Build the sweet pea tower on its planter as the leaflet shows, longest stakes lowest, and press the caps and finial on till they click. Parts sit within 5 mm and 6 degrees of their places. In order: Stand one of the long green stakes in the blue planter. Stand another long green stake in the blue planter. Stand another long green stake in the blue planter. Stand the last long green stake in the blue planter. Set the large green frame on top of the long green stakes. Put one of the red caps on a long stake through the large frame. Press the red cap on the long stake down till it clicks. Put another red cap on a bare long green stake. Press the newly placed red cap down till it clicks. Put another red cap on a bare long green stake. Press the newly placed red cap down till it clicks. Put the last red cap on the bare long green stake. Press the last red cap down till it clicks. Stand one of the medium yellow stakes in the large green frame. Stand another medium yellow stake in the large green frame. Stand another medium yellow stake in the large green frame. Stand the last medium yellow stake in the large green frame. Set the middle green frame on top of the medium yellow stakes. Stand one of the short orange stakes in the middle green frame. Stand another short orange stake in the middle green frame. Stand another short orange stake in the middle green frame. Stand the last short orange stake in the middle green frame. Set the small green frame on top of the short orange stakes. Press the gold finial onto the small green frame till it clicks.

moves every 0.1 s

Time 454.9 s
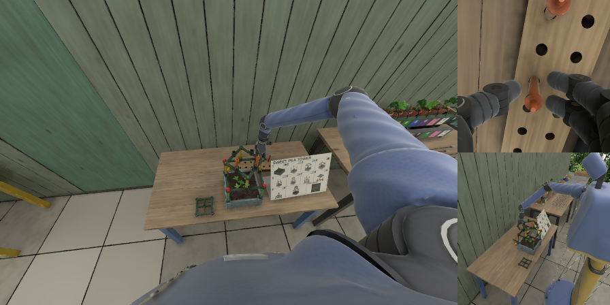C550 R562735439500600501522501402028t500474677i515524678m485525678e611574374

Rt500512499m500489500
Rm500487501
Rm500487500
hold
Rt500502500m500493498
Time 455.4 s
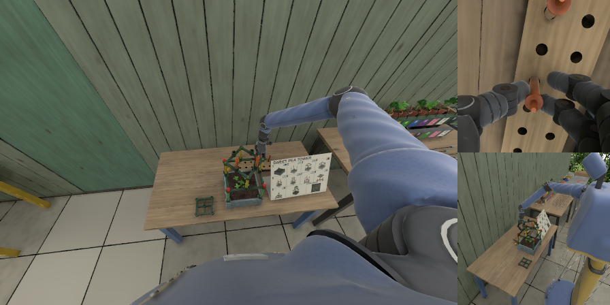C550 R562735439500600501522501402012t500484677i515524678m485514679e611574374

Rt500504500m500491498
Rt500506500m500489497
Rt500508499m500487496
Rt500509498m500486494
Rt500509496m500485493
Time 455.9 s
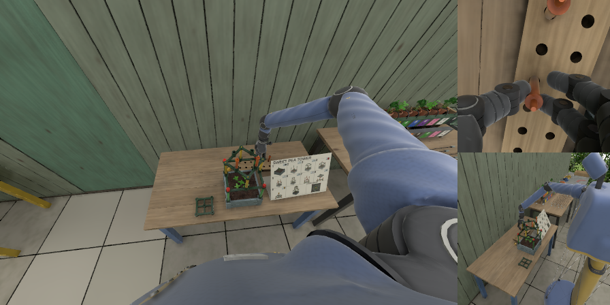C550 R562735439500600501522501402010t500485678i515524678m485512679e612574374

hold
hold
R499493498
R499484498
R498471497
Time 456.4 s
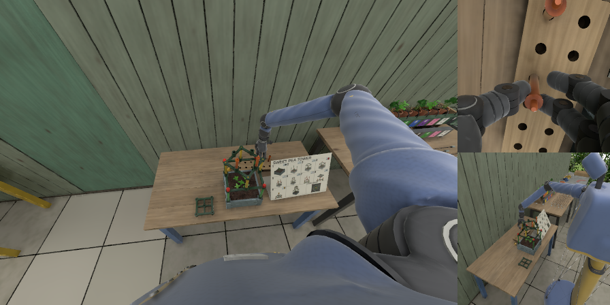C550 R562731439500600501522501402010t500485677i515524678m485512679e613572373

R496459496
R493453493
R490450490e509471499
R487450487
R484451484
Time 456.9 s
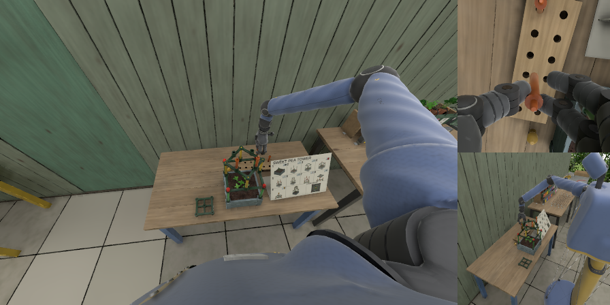C550 R557705434500600502522502402010t500485677i515524678m485512679e621557371

R482453482
R482453482
R481454481499499499500e502477499
R480454480e499476500
R480453480e500478499
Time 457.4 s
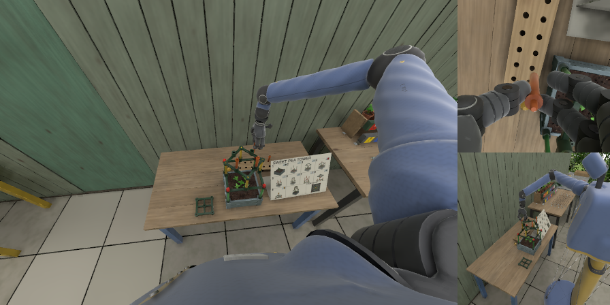C550 R547681424500600502523502403010t500485677i515524678m485512679e625543369

R480453481e501479498
R481455481e500480498
R481454481e499478498
R481454481e496477499
R480454480
